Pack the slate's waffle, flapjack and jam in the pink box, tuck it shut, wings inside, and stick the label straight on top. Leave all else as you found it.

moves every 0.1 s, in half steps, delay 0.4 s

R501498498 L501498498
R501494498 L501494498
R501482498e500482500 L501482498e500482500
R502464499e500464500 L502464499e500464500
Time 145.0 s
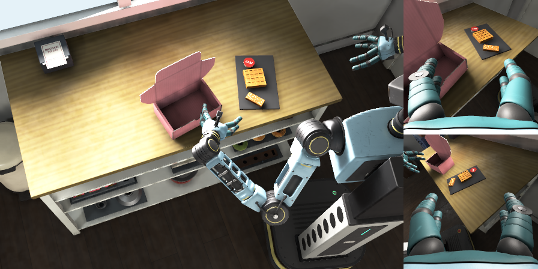C566 R661846492417554512529524593112t519434631i519566631m481566631r481434631e763856450 L537867432527552581594504467112t519566631i519434631m481434631r481566631e582870350

R502444499e500448500 L502444499e498448501
R502430499e497440505 L501430498e496440499
R501432498e499440502 L501432498e496440499
R501438498e501440502 L501436498e498442501
R501442498e500442500 L502442499e500444500
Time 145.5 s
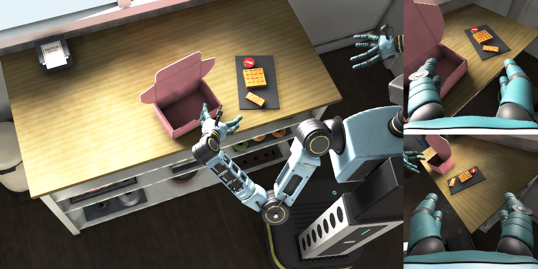C566 R661844492417554512529524593112t519434631i519566631m481566631r481434631e762854450 L537865432527552581594504467112t519566631i519434631m481434631r481566631e582868350

R501444498e500444500 L502444499e500444500
R501448498e501446498 L501448498e502446499
R501462498e502454493 L501462498e506452500
hold
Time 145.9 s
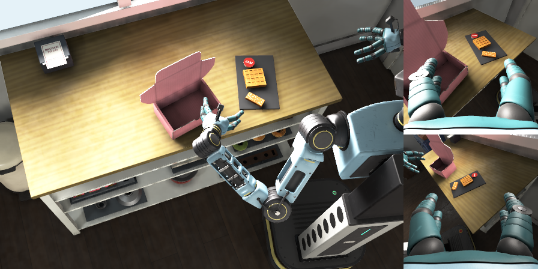C566 R661834492417554512529524593112t519434631i519566631m481566631r481434631e762844451 L537854432527552581594504467112t519566631i519434631m481434631r481566631e581859350

hold
hold
hold
hold
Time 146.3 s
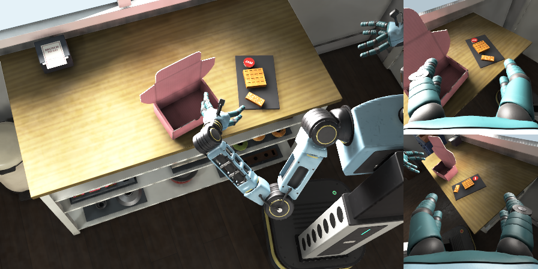C566 R661826492417554512529524593112t519434631i519566631m481566631r481434631e762836451 L537846432527552581594504467112t519566631i519434631m481434631r481566631e581850350

B500504502
B498511506
B497519512
B496528517
B495536521
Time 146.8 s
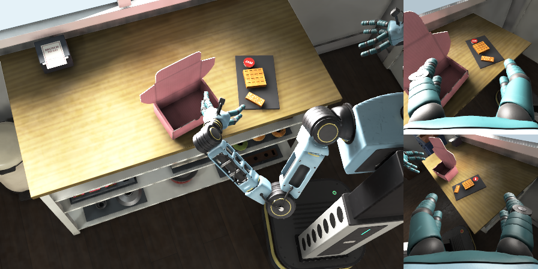C566 R661825492417554512529524593112t519434631i519566631m481566631r481434631e763834450 L537845432527552581594504467112t519566631i519434631m481434631r481566631e582849350

B493543525
B492549529
B491555532
B490560535
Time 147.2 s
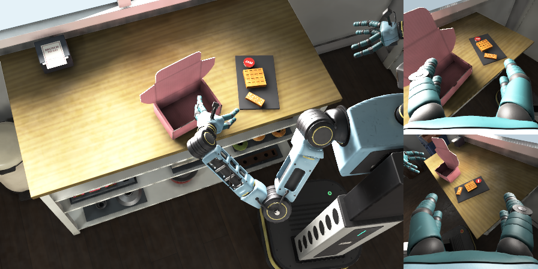C566 R652825490416554509526524594112t519434631i519566631m481566631r481434631e754834451 L530845426524552582595504470112t519566631i519434631m481434631r481566631e576849346

B489564538
B488566540
B488568540
B488569540
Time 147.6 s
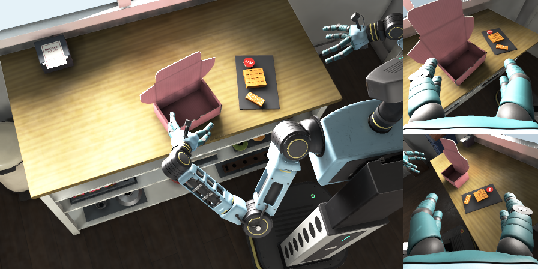C566 R623825483416554503518524595112t519434631i519566631m481566631r481434631e728834452 L507845409517552584597504478112t519566631i519434631m481434631r481566631e560849333

B488568540
B488566540
B489564538
B490560535
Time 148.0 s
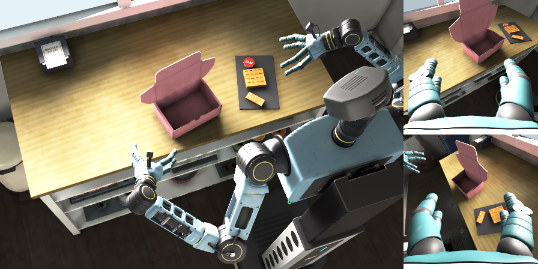C566 R585825469416554493507524597112t519434631i519566631m481566631r481434631e693834450 L478845382508552585599504489112t519566631i519434631m481434631r481566631e539849313

B491555532
B492550530
B493544526
B494536522
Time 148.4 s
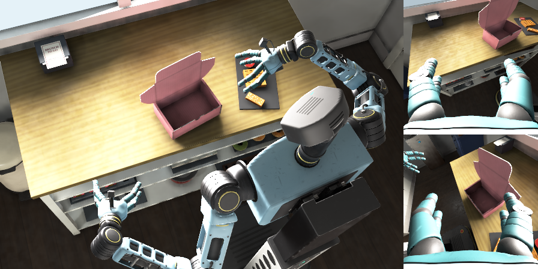C566 R548825450418554484496524597112t519434631i519566631m481566631r481434631e658834444 L452845352498552586600503500112t519566631i519434631m481434631r481566631e521849290

B495528517
B497520512
B498512506
hold
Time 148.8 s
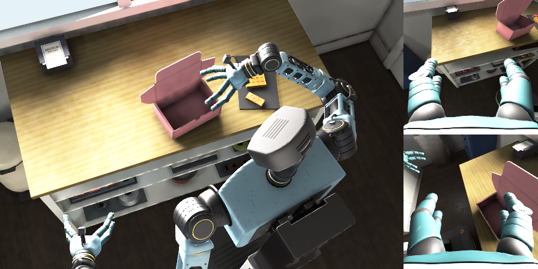C566 R522825433419554476488524596112t519434631i519566631m481566631r481434631e632834437 L434845327490552585600503509112t519566631i519434631m481434631r481566631e509849271

hold
hold
hold
hold
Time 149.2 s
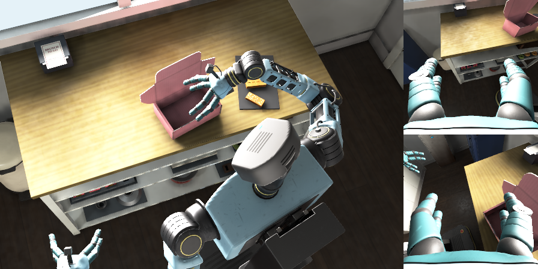C566 R511825425420554473484524596112t519434631i519566631m481566631r481434631e621834433 L428845315487552585599503513112t519566631i519434631m481434631r481566631e504849263

hold
hold
hold
R511506509500504500500t500503500i500497500m500497500r500503500
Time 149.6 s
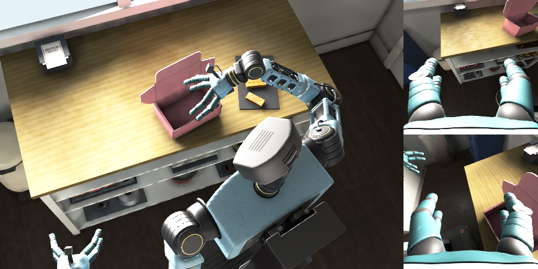C566 R512825425420554473484524596112t519434631i519566631m481566631r481434631e621834433 L428845316487552585599504513112t519566631i519434631m481434631r481566631e504849263

R519514521501510498500t500512500i500488500m500488500r500512500
R534530544503522495500
R549542565502532493500t500511500i500489500m500489500r500511500
R563554584503542491500t500511499i500490499m500490499r500510499
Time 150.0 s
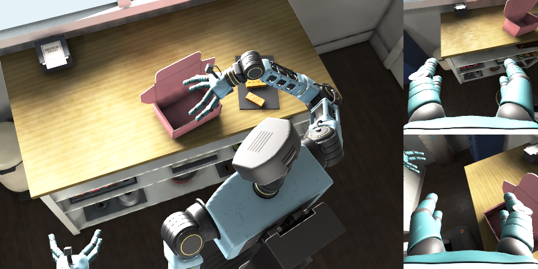C566 R512825425420554473484524596112t519434631i519566631m481566631r481434631e621834433 L428845316487552585599504513112t519566631i519434631m481434631r481566631e504849263

R572560593503546491500t500511500i500489500m500489500r500511500
R573566597505548488500t500511500i500489500m500489500r500511500
R573566597505548488500t500505500i500495500m500495500r500505500
R573566597505548488500t500504500i500496500m500496500r500504500
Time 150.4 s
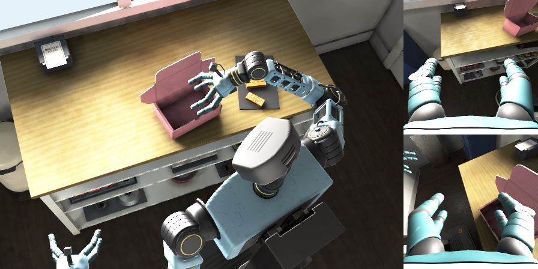C566 R515829431419556481493523597091t519446631i519554632m481554632r481446632e627833431 L428845316487552585599504513112t519566631i519434631m481434631r481566631e504849263

R573566599505550488500t500501500i500500499m500500499r500500499
R572566600505550488500t500504500i500494500m500494500r500506500
R572566600505550488500t500501500i500497500m500497500r500503500
R572566600505550488500t500505500i500493500m500493500r500507500
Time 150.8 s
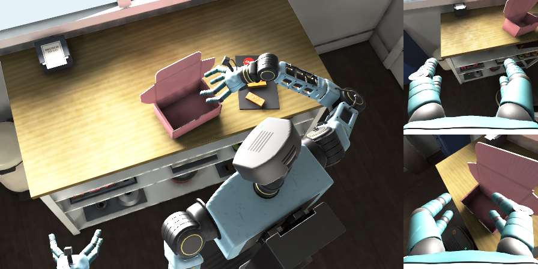C566 R526839446420560502519522596068t519459631i519543631m481543631r481457631e640830426 L428845316487552585599504513112t519566631i519434631m481434631r481566631e504849263

R572566600505550488500t500499500i500499500m500499500r500501500
R572566600505550488500t500499500
R570566602505550488500
R570568602505550488500
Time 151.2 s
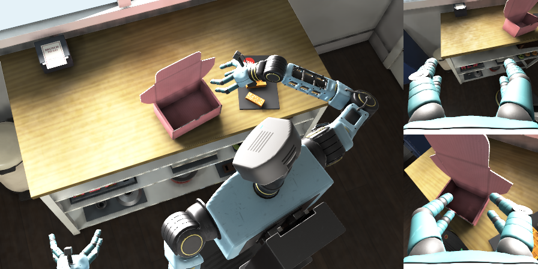C566 R538849463428565524545518587062t519462631i519540631m481540631r481460631e648826422 L428845316487552585599504513112t519566631i519434631m481434631r481566631e504849263

R570568600505550488500
R570568600505550488500e473536500
R570568600505550488500e466538504
R567566597505550488500
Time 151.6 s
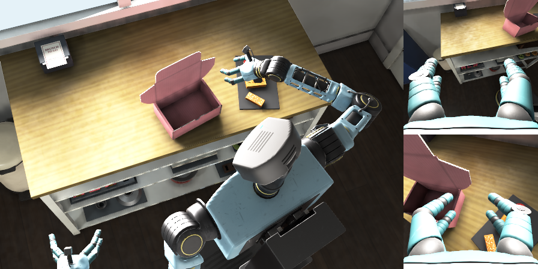C566 R549860479441568543567513573060t519461631i519538631m481538631r481462631e650827420 L428845316487552585599504513112t519566631i519434631m481434631r481566631e504849263

R563562592505546488500
R551550572503538491500
R536536552502528493500
R521520529
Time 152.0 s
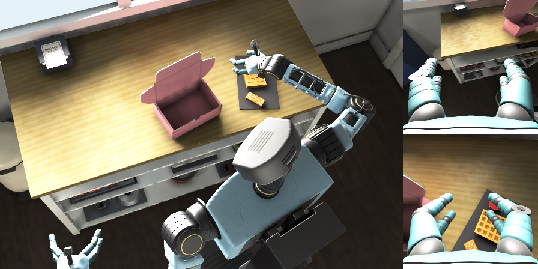C566 R561871496458570558585507553061t519461631i519538631m481538631r481462631e646832420 L428845316487552585599504513112t519566631i519434631m481434631r481566631e504848263

hold
R503502503
R500500500502502499500
hold
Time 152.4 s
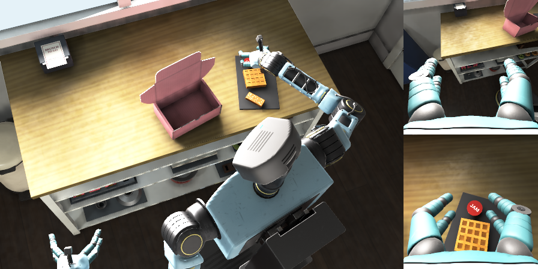C566 R570879509476571566594501533061t519461631i519538631m481538631r481462631e640838421 L428845316487552585599504513112t519566631i519434631m481434631r481566631e504849263

hold
hold
hold
hold
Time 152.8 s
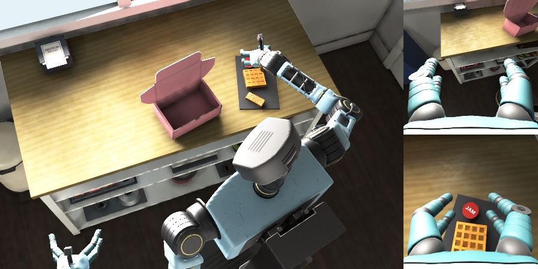C566 R571881511479571567595500530061t519461631i519538631m481538631r481462631e638839421 L428845316487552585599504513112t519566631i519434631m481434631r481566631e504849263

hold
R503498497
hold
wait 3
R501506502
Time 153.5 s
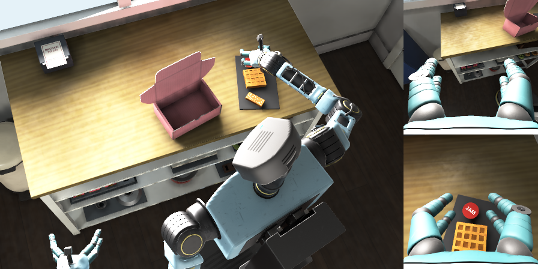C566 R571880511479570568596500530061t519461631i519538631m481538631r481462631e638839421 L428845316487552585599504513112t519566631i519434631m481434631r481566631e504849263

R499516504
R498532509
R498546513
R498554513
R497554511
R498548509
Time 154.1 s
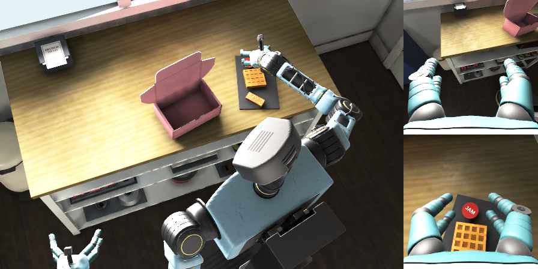C566 R571881511479571568596500529061t519461631i519538631m481538631r481462631e638839421 L428845316487552585599504513112t519566631i519434631m481434631r481566631e504849263

R498540507
R499530504
R501520502
R500510500
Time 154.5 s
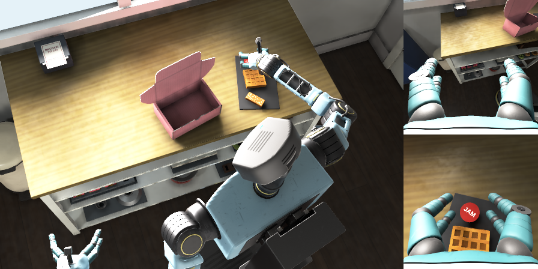C566 R571889513479571568596500530061t519461631i519538631m481538631r481462631e635842421 L428845316487552585599504513112t519566631i519434631m481434631r481566631e504849263

hold
Rr500499500
hold
hold
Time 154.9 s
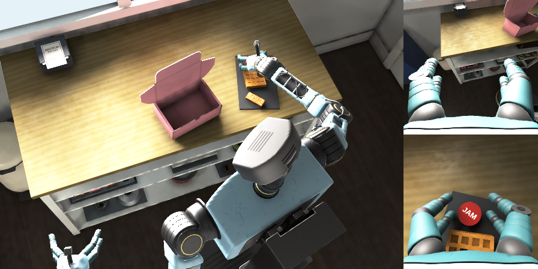C566 R570894514479570568596500530061t519461631i519538631m481539631r481462631e632844420 L428845316487552585599504513112t519566631i519434631m481434631r481566631e504849263

R502502499t500512500i500488500m500488500r500512500
R502498499e504492505
Rt500512500i500488500m500488500r500512500
R502498501i500495500m500495500r500505500
R502494499t500501500i500499500m500499500r500501500
R502486499t500502499i500495499m500494499r500506499
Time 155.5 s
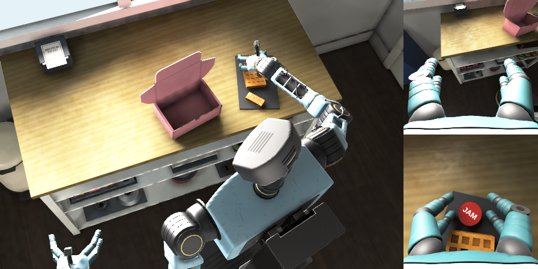C566 R570894514479570568596500530050t519467631i519534631m481536631r481465631e632844420 L428845315487552585599504513112t519566631i519434631m481434631r481566631e504849263

R499472498t500502499
R499460496t500504499i500494499m500492499r500508499
R495448489i500495499m500494499r500506499
R493442483t500499501i500502501m500498500r500502500
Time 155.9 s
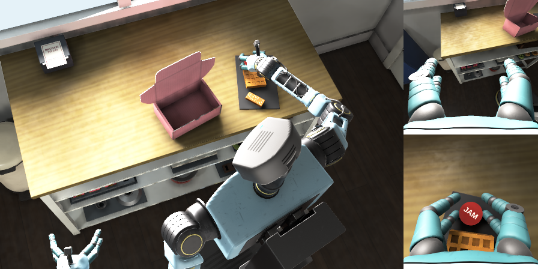C566 R570894514479571568596500530035t519475631i519526631m481529631r481471631e632843421 L428845316487552585599504513112t519566631i519434631m481434631r481566631e504848263

R492448481m500498500
R493460485i500504501m500497500
R497476490r500503500
Rm500496500
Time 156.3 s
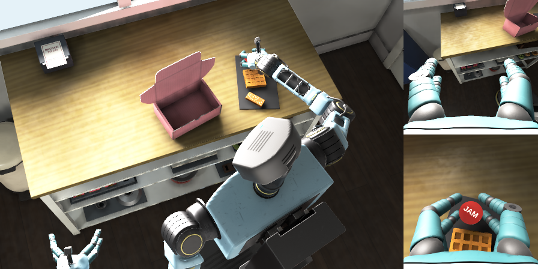C566 R570888514479570568596500529026t519478630i519520630m481526631r481474631e634842421 L428845316487552585599504513112t519566631i519434631m481434631r481566631e504848263

Rr500504500
hold
Rm500495499
Rr500505499
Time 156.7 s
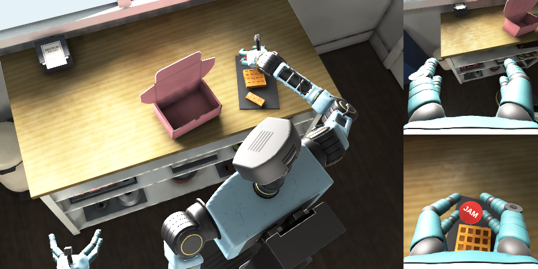C566 R569882512479570568596500529032t519476631i519524631m481526631r481474631e636840422 L428845316487552585599504513112t519566631i519434631m481434631r481566631e504848263

R500496494500498500500
R498494486500492500500m500495499
R494486466500482500500r500506499
R488478445500472500500m500494499
R485470427500462500500m500494498r500506498e562456490
R481466414500454500500r500506498
